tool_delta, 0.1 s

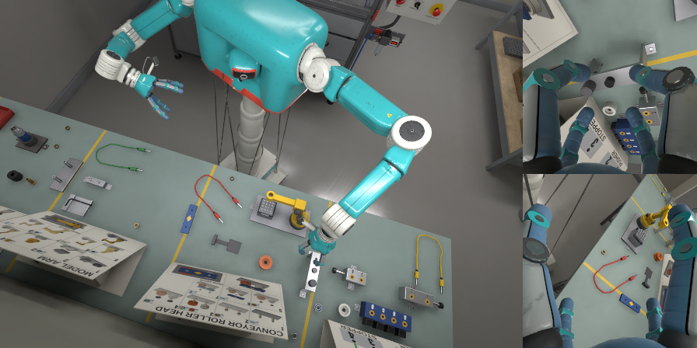R -247 758 636, 84 51 -17, -22 3 -98, 126, tips 0 -73 123, 72 0 123, 0 72 123, -72 0 123. L 247 877 145, -8 97 -22, -12 21 97, 54, tips 0 34 123, 34 0 123, 0 -34 123, -34 0 123. Base. Camera 1080, 8 90 43, 100 -9 0

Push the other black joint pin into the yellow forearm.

L482472531509494472501t500501500i500500500m500499500r500500500 B500500500
